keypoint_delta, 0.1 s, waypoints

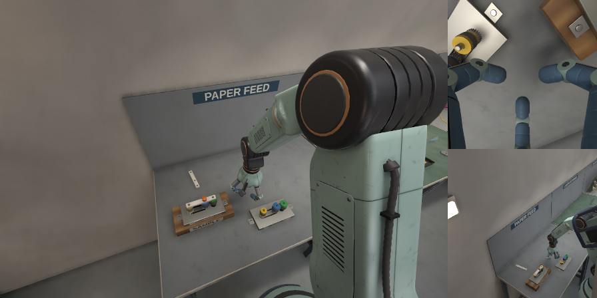R 98 602 398, 0 100 0, -59 0 81, 41, tips 0 -28 132, 25 14 132, -24 14 133. Base. Camera 1571, 0 67 74, 100 0 0

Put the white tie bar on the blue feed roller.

R462508533480500496516500504t500500500i500500500m500500500 B500500500
